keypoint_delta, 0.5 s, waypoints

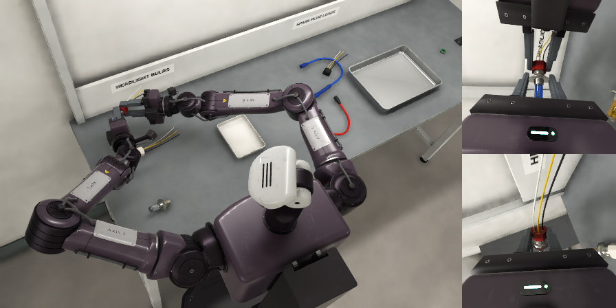R -235 1109 831, -98 20 0, 19 96 -21, 29. L -251 1105 798, -27 27 92, 20 95 -22, 41. Base. Camera 2110, 9 85 52, 99 -10 0

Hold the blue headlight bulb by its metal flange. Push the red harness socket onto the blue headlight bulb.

R502499503502516500496486506 L499501498498487503504514497 B500500500
